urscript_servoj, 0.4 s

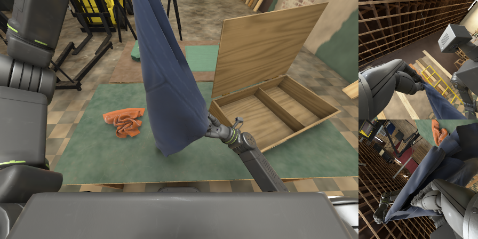R joints -13 31 -13 126 143 -46 81, 359 -86 368, 12 42 90, 24 87 -44, 0, tips 13 41 104, 20 38 104, 5 42 106, -8 36 47, -18 35 43. L joints 90 31 -48 82 164 -80 -47, 389 52 662, -46 -65 -61, 35 50 -80, 0, tips 12 -33 105, 18 -43 106, 3 -42 107, -10 -38 102, -23 -39 92. Torso joints 800. Base. Head 0 56. Camera 125 0 678, 56 0 -83, 0 -100 0
servoj([-0.2260, 0.5484, -0.2248, 2.1956, 2.4954, -0.8002, 1.4092]) # right
rq_move(255) # right
set_thumb([0.013, 0.041, 0.104]) # right
set_index([0.020, 0.038, 0.104]) # right
set_middle([0.005, 0.042, 0.106]) # right
set_ring([-0.008, 0.036, 0.047]) # right
set_little([-0.018, 0.035, 0.043]) # right
servoj([1.5737, 0.5476, -0.8312, 1.4373, 2.8614, -1.4036, -0.8239]) # left
rq_move(255) # left
set_thumb([0.012, -0.033, 0.105]) # left
set_index([0.018, -0.043, 0.106]) # left
set_middle([0.003, -0.042, 0.107]) # left
set_ring([-0.010, -0.038, 0.102]) # left
set_little([-0.023, -0.039, 0.092]) # left
set_torso([0.800])
set_base([0.000, 0.000, 0.0000])
set_head([-0.0007, 0.9771])

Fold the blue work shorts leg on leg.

servoj([-0.2299, 0.5855, -0.1914, 2.2248, 2.4792, -0.7747, 1.4168]) # right
set_thumb([0.021, 0.083, 0.071]) # right
set_index([0.012, 0.018, 0.092]) # right
set_middle([0.001, 0.017, 0.087]) # right
set_little([-0.018, 0.034, 0.043]) # right
servoj([1.5767, 0.5721, -0.8302, 1.4508, 2.8480, -1.3971, -0.8163]) # left
set_thumb([0.021, -0.079, 0.070]) # left
set_index([0.015, -0.016, 0.090]) # left
set_middle([0.005, -0.025, 0.096]) # left
set_little([-0.023, -0.040, 0.092]) # left
